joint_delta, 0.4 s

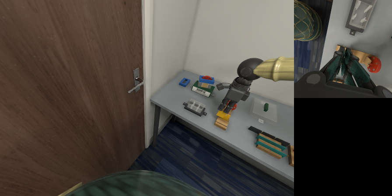R joints 133 38 44 114 -64 -64 -19, 671 -174 124, 0 0 -100, 97 -25 0, 3. Torso joints 530. Camera 125 32 584, 67 30 -68, 41 -91 0

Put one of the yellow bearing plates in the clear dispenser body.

R458413545412542491501497
